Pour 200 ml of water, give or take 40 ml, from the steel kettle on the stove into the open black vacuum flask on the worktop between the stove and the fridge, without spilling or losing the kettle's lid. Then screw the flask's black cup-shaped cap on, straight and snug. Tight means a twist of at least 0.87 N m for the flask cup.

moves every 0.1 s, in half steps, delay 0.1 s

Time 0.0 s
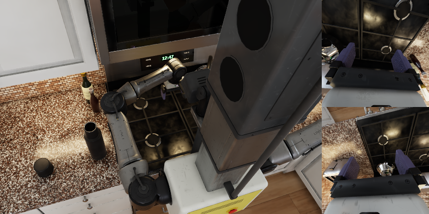C553 R618728441500600500405500470094e680680388 L522753462500600500405500470094e457718415

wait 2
R500500504501496502500
R499500509501490504500
R500502515504484505500
R500502522505478507500
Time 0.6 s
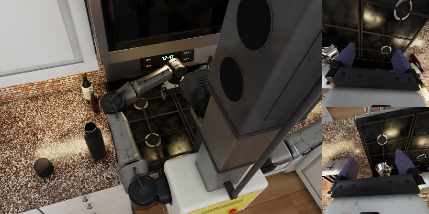C553 R617728443498600501407499464094e681682389 L522753462500600500405500470094e457718415

R500504528507472508500
R500504532511468511500e516542518
R500506539511462513500e519552521
R504506543514458514500e518558523
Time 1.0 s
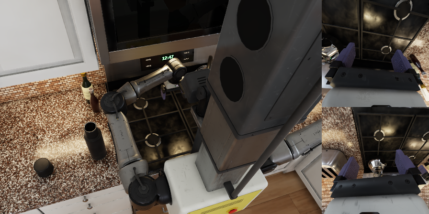C553 R617729449490599506417495444094e684690393 L522753462500600500405500470094e457718415

R508508548518456512500e519562521
R511510549520454513500e518568519
R514514552522452513500e517574517
R521516554524452512500e517580515
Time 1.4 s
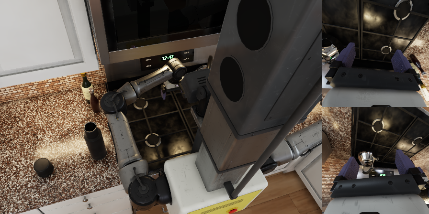C553 R620731460477596514441498419094e687703397 L522753462500600500405500470094e457718415

R528520555528452511500e516584509
R537524554530454510500e513588506
R542530552533456506500e509592505
R550536549534458504500
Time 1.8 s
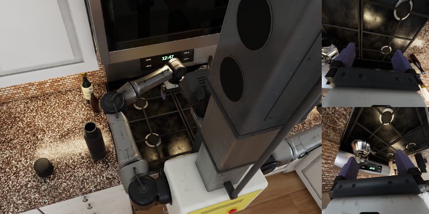C553 R627736471464590523470513405094e690721398 L522753462500600500405500470094e457718415

R557542546533462502500
R562548542532464500500e501590487
R568554536533468496500e499584481
R571562528532472494500e497584475
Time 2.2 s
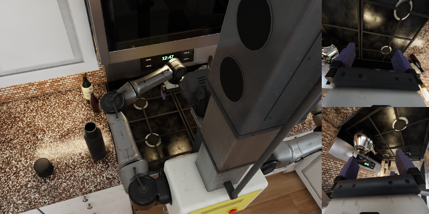C553 R639745480456584533495535406094e690740396 L522753462500600500405500470094e457718415

R573566521529474493500e493584472
R572570514527478492500e491578471
R572570508523480489500
R569570501521482487500
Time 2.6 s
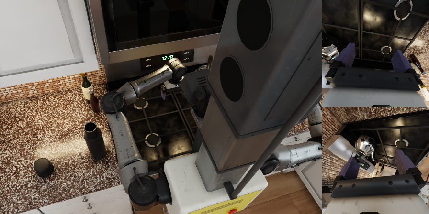C553 R654760483455579541513552415094e689756390 L522753462500600500405500470094e457718415

R564568494519484488500
R560566489517488489500
R553562488513490489500
R546554486509492490500
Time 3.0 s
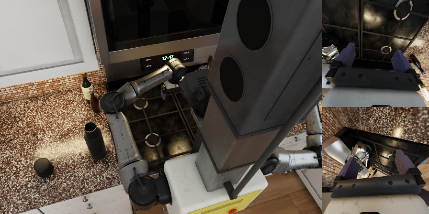C553 R667773481457577546525560424094e686767383 L522753462500600500405500470094e457718415

R538544487507494491500
R530536488506494493500
R520526492504496494500
R513516495
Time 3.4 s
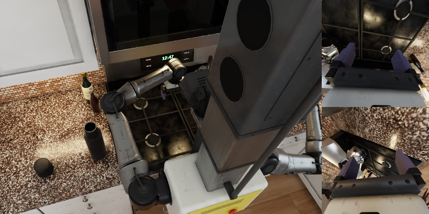C553 R673781478458577548531562428094e685771379 L522753462500600500405500470094e457718415

R506506498501500497500
hold
hold
B500500503
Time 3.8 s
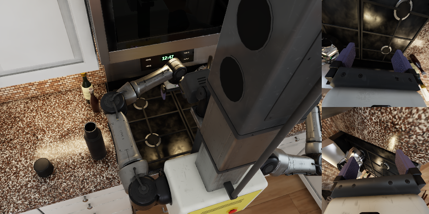C553 R674782478459578548532562428094e685772379 L522753462500600500405500470094e457718415

B500501515
B500502533
B500503550
B500504562
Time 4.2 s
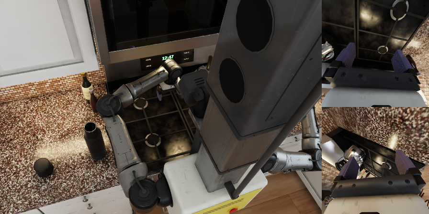C553 R662782488455578545538562431094e680772389 L512753460500600500407500462094e450718407

B500505568
B501505568
B501504562
B501503551
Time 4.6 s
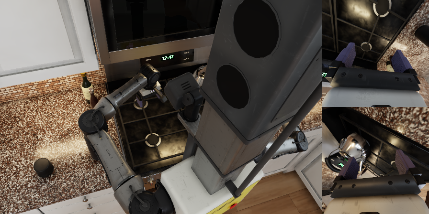C553 R629782505448578535550561439094e666772413 L487753450500600500416500445094e437718386

B500502535
B500501516
hold
hold
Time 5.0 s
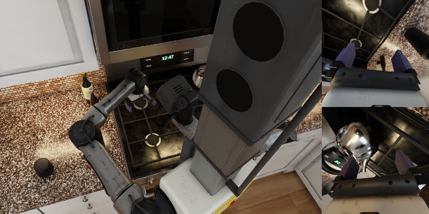C553 R617782510446578532554561443094e660772420 L479753445500600500420500440094e433718379

hold
hold
hold
hold
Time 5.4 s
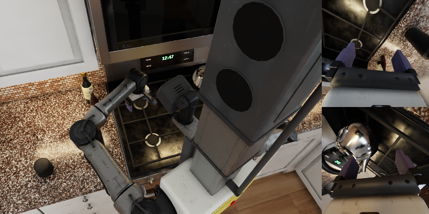C553 R618782510446578532554562443094e660772419 L480753445500600500420500440094e433718379

R497496503501500504500 L499498492500496500500
R491490506502500510492 L496494480500490500500
R485482510505498517500 L494490464500482500500
R480474514507496523484 L492486452500474500500
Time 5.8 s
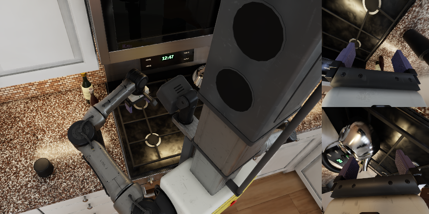C553 R616780511441573533550566444094e659773420 L479752442500600500424500435094e431718377

R475466518507496529500 L490482437500466500500
R472460522508498536476 L489478429500462500500
R471456524510496537500 L484476427500460500500
R471458524510496537485 L481474430499458498500
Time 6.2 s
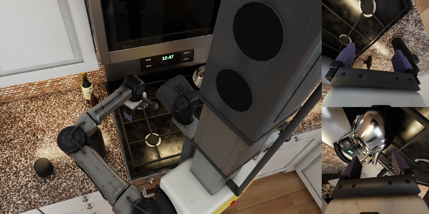C553 R611772515425556535535579449070e654776424 L477748428500600501443500418094e423715368

R471458524510496537500 L471474438497458499500
R471458524508496536495 L462474446497458499500
R471458529508498531500 L447470459500460500500
R468460534508498525500 L439468466500460500500e468478442
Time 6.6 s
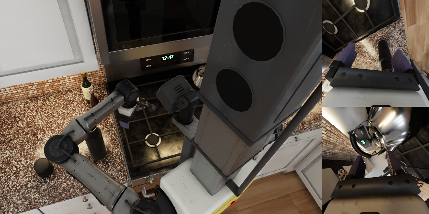C553 R605763521413533536515588455057e648780429 L469742417500600500470500405094e415713357

R469464540504498516500 L434468470500460500500
R469466547501500508500 L435470472498460501500
R472470548501500504500 L441472476500464500500e481474447
R476474542 L448476478500468500500e486464449
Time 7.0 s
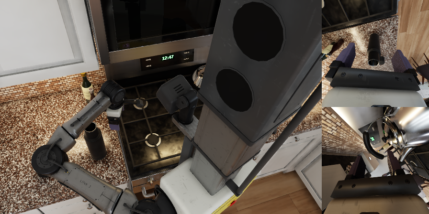C553 R598756530410525536508590457057e642776438 L456736411500600500497500400094e410708346

R481482529 L461482483500478500500e491472461
R488488520 L475488491500486500500
R496496510 L488496496
hold
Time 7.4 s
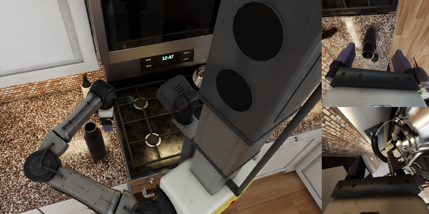C553 R596753534410525535508590457057e640773442 L450733408500600500509500400094e409704340

L500500500500500500500
hold
R498500501
R489502504
R478506511
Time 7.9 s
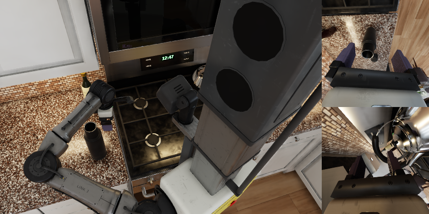C553 R595754535410525536508590457057e640773443 L450733408500600500509500400094e409705340

R462512519
R450516526
R445516528
R444516527e469498521
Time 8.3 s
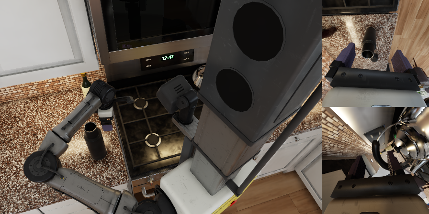C553 R586757539410525535508590457057e633773447 L450733408500600500509500400094e409705340

R449514522
R454514518
R465510514
R476506510
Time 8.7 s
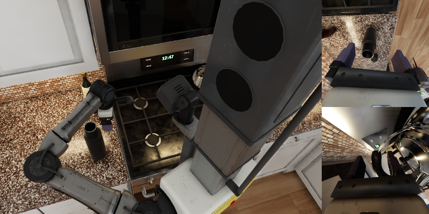C553 R576759543410525535508590457057e628773450 L450733408500600500509500400094e409704340

R489504504
hold
hold
R502498499500500500460
R500498500500500500460
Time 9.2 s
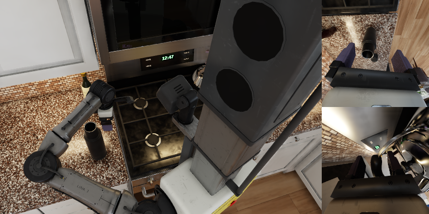C553 R575760544410525536508590457057e627774451 L450733408500600500509500400094e409704340

R500500500500500500460
R500500500500500500460
R500500500500500500460
R500500500500500500465
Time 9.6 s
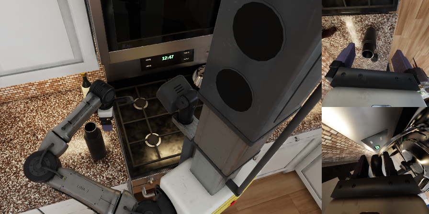C553 R575760544410525535508590457031e627774450 L450733408500600500509500400094e409705340

hold
hold
hold
hold
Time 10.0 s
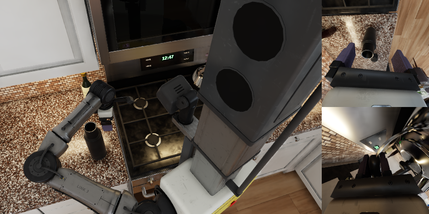C553 R575761544410526535508589456024e627774450 L450733408500600500509500400094e409704340

R501488502 L498500501499498498500
R501482502 L494500500500496496500
R501474502 L488500498502492493500
R501464502 L486500497501490491500
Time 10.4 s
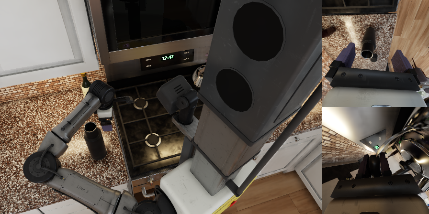C553 R574760543410526535509590457024e627773451 L449733408502600500511500401094e408705338

R497456497498502501500 L482500498502488488500
R492452490 L480500497504486488500
R482444481494504502500 L479500495503484486500
R469444476496504501500 L479502495503486486500
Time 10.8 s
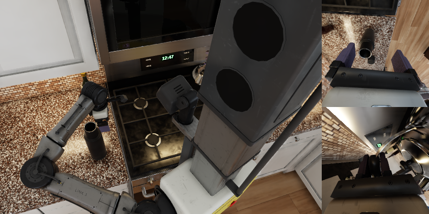C553 R573753542411525537509591459024e628772450 L445733406510599503520501402094e406708334

R459446471496504501500 L477502496503486486500
R450454466498504501500 L477500496504486488500
R440458457498506501500 L477498496506484487500
R431462452500508500500 L477500496506484487500
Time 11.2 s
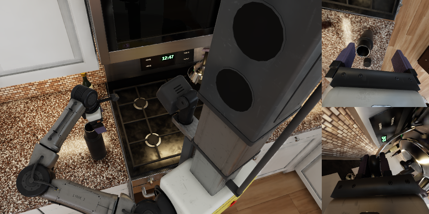C553 R564744535412525541506591459024e630773449 L441733405519598506530500405094e404711328

R426464450500508500500 L477502496505484485500
R424464448500508500500 L478500498506486487500
R424464448498508501500 L477498496506486487500
R423466447498508501500 L477498496506486487500
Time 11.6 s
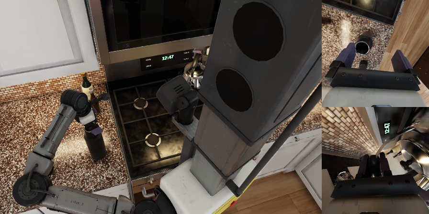C553 R548738524416524548504592461024e628773450 L436733404527595512541500409094e402713322

R423468447500508500500 L475500497506484487500
R423470447500508500500e451512517 L476500499508484488500
R425470446498510501500e438516518 L476500499508486488500
R424472444498510501500e432516518 L477500496508486488500
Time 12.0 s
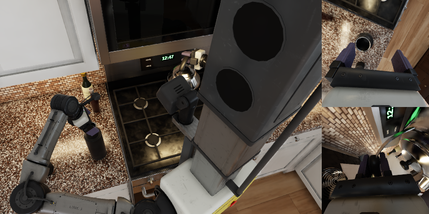C553 R532733513420524554502593463024e619775453 L431733403534592520550500414094e401716316

R423472442498510501500e428514518 L477500496508486488500
R423476442500510500500e420514516 L475498497508484488500
R424476440500510500500 L475498497508484488500
R424478440500510500500 L475500497508484488500
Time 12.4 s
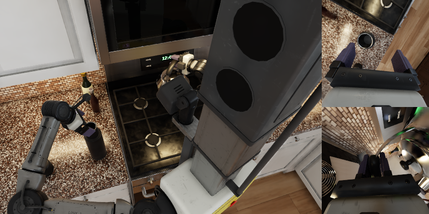C553 R517730501425523562500594465024e603778456 L426733402539587529559500419094e401719310

R424478440499510503500 L475500497511486489500
R423480442501510502500e402508502 L475498497511486489500
R423478440501508502500e398506497 L478498498509486490500
R424480440500510500500 L480498499508488493500
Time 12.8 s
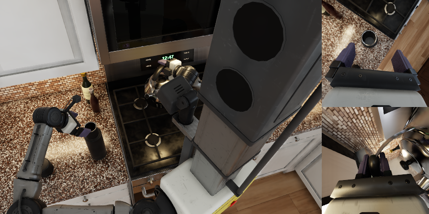C553 R501727488430521568497595468024e584779457 L421733400543582539567500426094e401721304

R424478440498510501500 L486498501505492496500
R424478440500510500500 L490498502503496497500
R425478441501510502500 L496500501501498497500
R430480444501510502500 L498500501
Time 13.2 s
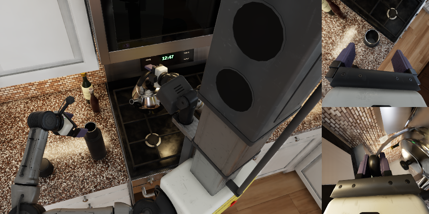C553 R486724475436521574495595470024e564776455 L419733400543579543571500430094e401722303

R437480450501508502500
R446482457500506500500
R456484464500506500500
R465486471500504500500
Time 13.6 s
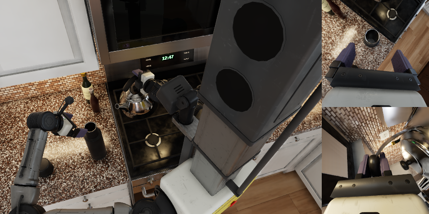C553 R473722465442519579494596472024e549773451 L419733400543579544571500430094e401722302

R475488480499502503500e466496484
R482490488499502503500
R491492493
hold
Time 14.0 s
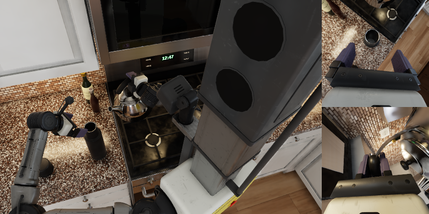C553 R468721461444518580493596473024e544772448 L419733400543579544571500430094e401722302

R501492502498500501500
hold
R498492501
hold
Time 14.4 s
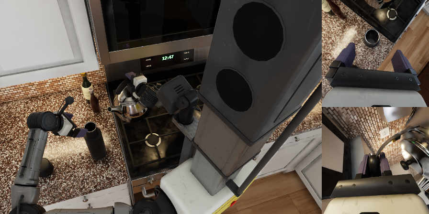C553 R469721461444519581493596473024e544772448 L419733400543579544571500430094e401722302

R496492501 L497498503
hold
R499490503501502502500
hold
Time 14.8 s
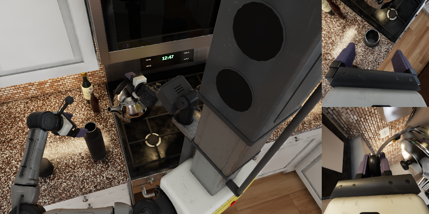C553 R468721461444518581493596473024e544772448 L419733400543579544571500430094e401722303

R498492501498500501500
hold
R497490497
R493488494503500501500
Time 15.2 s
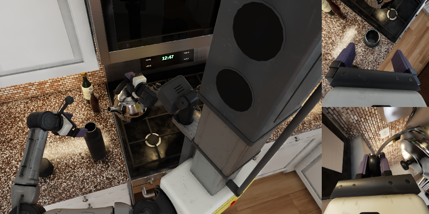C553 R468721461444519581494596473024e544771448 L419733400543579544571500430094e401722303

R484484487504500499500
R476478477505500496500
R468472468506500493500
R461468462508500493500
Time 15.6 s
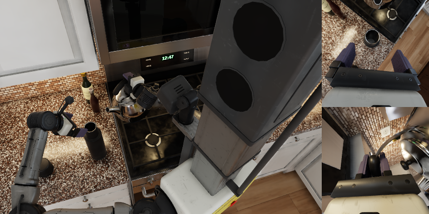C553 R465718458445517582496597477024e539768447 L419733400543579544571500430094e401722303

R456466459510498492500
R456466459512498491500
R458470459511500489500
R459474460509500490500
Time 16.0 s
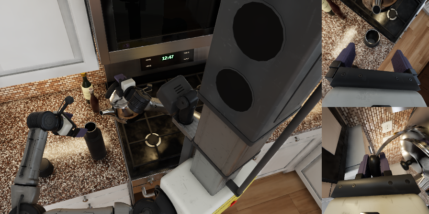C553 R456713449446515583503599485024e530760444 L419733400543579544571500430094e401722303

R462478463508498493500
R465484466508498493500
R469488471508500493500
R475492475
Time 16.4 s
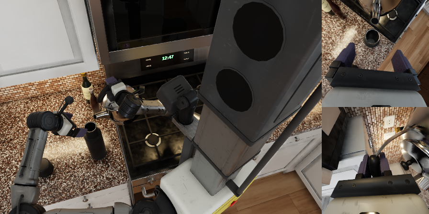C553 R448711442447513584509599490024e523756440 L419733400543579544571500430094e401722303

R480492482503498497500
R486492486505498496500
R491492493
hold
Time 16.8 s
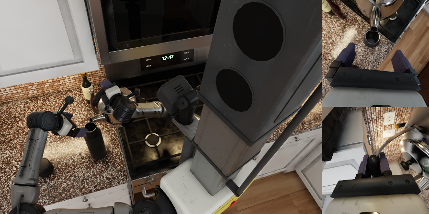C553 R445710438447512584511599493024e521754438 L419733400543579544571500430094e401722303

hold
hold
hold
R501494502503500497500
